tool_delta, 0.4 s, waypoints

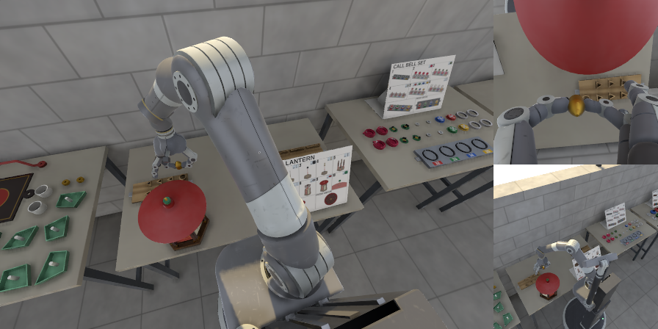R -278 682 477, 1 99 -11, -100 0 -9, 20, tips 0 -22 156, 30 95 176, 0 21 159, -30 95 176. Base. Camera 1681, 0 81 58, 100 0 0

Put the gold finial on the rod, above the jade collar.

R538529462508500443485t500514494i500500500m500476487r500500500 B500500500
